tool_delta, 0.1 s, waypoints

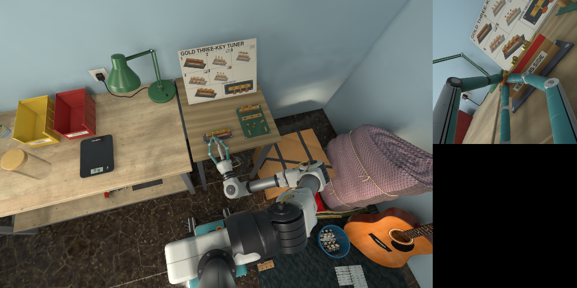R -17 997 486, -33 -1 94, 2 100 2, 6, tips 0 -10 199, 8 5 199, -7 5 199. Base. Camera 1051, 0 91 41, 100 0 0

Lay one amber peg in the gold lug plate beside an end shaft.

R500500500500501500494t500504499i499496500m501497499 B500500500
